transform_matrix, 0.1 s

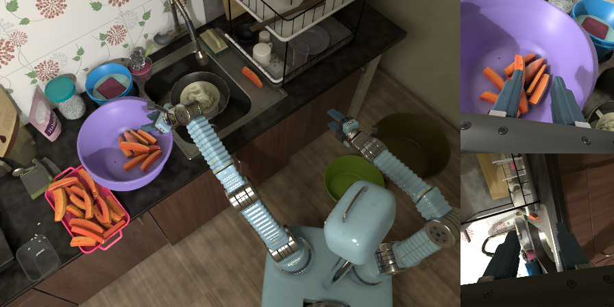R 484 70 111, 75 56 -36, -29 -20 -93, 50. L 341 730 181, 12 79 -60, 99 -15 0, 40. Camera -379 251 1370, 47 12 -88, 15 -99 -6
right matrix: 0.596 -0.291 0.749 0.484 -0.803 -0.204 0.559 0.070 -0.010 -0.935 -0.355 0.111; gripper: 0.050
left matrix: 0.095 0.988 0.119 0.341 0.593 -0.153 0.791 0.730 0.800 -0.005 -0.600 0.181; gripper: 0.040

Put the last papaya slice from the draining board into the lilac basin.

right matrix: 0.596 -0.290 0.749 0.484 -0.803 -0.204 0.560 0.070 -0.010 -0.935 -0.355 0.111
left matrix: 0.136 0.979 0.153 0.372 0.615 -0.204 0.762 0.682 0.777 -0.009 -0.630 0.181
